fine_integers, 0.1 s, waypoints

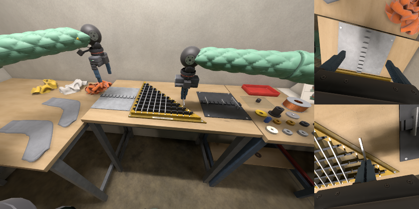R 641 -82 79, 0 -1 -100, 0 -100 1, 3. L 716 393 147, 0 0 -100, 100 0 0, 110. Base. Head 6 39. Camera 147 12 414, 77 8 -63, 11 -99 0
64142,-8242,7905,31340,-17,77,307,71608,39323,14719,22155,22235,-41,11000,0,0,0,1083,6729

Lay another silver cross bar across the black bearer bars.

62105,-2374,7031,31349,-83,22,15,71605,39270,14738,22165,22279,44,11000,-19,-40,4,925,6711
